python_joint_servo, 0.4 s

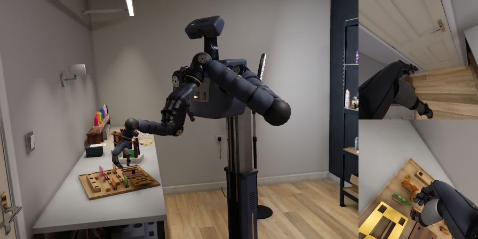R joints -8 27 3 116 20 -83 15, 410 -335 117, -21 -1 -98, 97 -13 -21, 20, tips 15 27 124, 21 62 126, 4 62 126, -13 68 122, -28 70 109. L joints 40 64 -13 129 64 -100 40, 457 320 435, 0 0 -100, -100 0 0, 96, tips 15 12 123, 21 -106 124, 4 -106 125, -13 -107 122, -28 -104 102. Torso joints 911. Base. Camera 1071 1307 625, -52 -84 -16, -84 54 -6
right.servo_j([-0.139, 0.473, 0.055, 2.029, 0.349, -1.455, 0.266])
right.gripper.move(0.020)
right.move_thumb(0.015, 0.027, 0.124)
right.move_index(0.021, 0.062, 0.126)
right.move_middle(0.004, 0.062, 0.126)
right.move_ring(-0.013, 0.068, 0.122)
right.move_little(-0.028, 0.070, 0.109)
left.servo_j([0.702, 1.109, -0.222, 2.247, 1.112, -1.745, 0.701])
left.gripper.move(0.096)
left.move_thumb(0.015, 0.012, 0.123)
left.move_index(0.021, -0.106, 0.124)
left.move_middle(0.004, -0.106, 0.125)
left.move_ring(-0.013, -0.107, 0.122)
left.move_little(-0.028, -0.104, 0.102)
torso.move(0.911)
base.move(0.000, 0.000, 0.000)

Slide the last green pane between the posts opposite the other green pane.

right.servo_j([-0.093, 0.419, -0.027, 1.962, 0.270, -1.414, 0.291])
right.move_thumb(0.016, 0.027, 0.124)
